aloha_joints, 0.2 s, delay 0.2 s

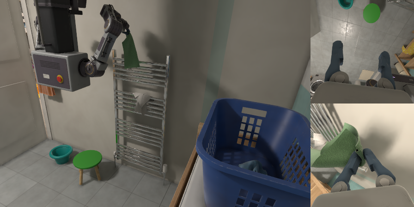R joints 170 28 56 89 71 -21 60, 439 -210 1447, 82 -4 -58, 58 -3 82, 3. L joints 162 8 -41 72 -77 -84 36, 353 370 1324, 0 0 -100, 0 -100 0, 72. Torso joints 579. Base. Camera -857 -989 1517, 85 35 -39, 40 -92 4
[2.820, 0.141, -0.710, 1.261, -1.340, -1.462, 0.624, 1.00, 2.960, 0.481, 0.980, 1.553, 1.236, -0.366, 1.044, 0.05, 0.579, 0.000, 0.000, 0.000]

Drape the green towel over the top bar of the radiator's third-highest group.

[2.820, 0.139, -0.709, 1.263, -1.340, -1.461, 0.625, 1.00, 2.961, 0.483, 0.979, 1.553, 1.235, -0.366, 1.041, 0.08, 0.579, -0.004, 0.027, 0.030]
